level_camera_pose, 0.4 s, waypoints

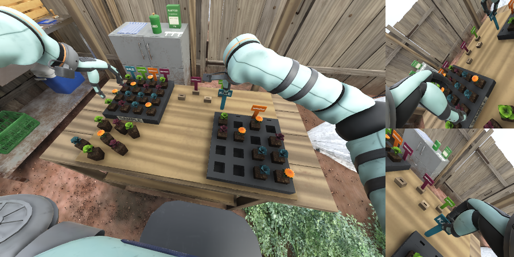R 112 313 382, 1 100 5, 18 -5 98, 0, tips 13 35 104, 17 46 105, 4 46 105. L -275 262 352, 0 100 0, -43 0 -90, 63, tips 12 -2 104, 18 -78 106, 3 -77 105. Base. Head 10 46. Camera 465, -2 82 58, 100 3 0
R528578345501600505518495598000t500500500i500500500m500500500 L431566338500600500457500410063t500500500i500500500m500500500 B500500500 E500500

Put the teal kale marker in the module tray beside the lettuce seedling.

R530580341501600504519496598000t501515494i500491496m500495497 L431566338500600500457500409064 E499500
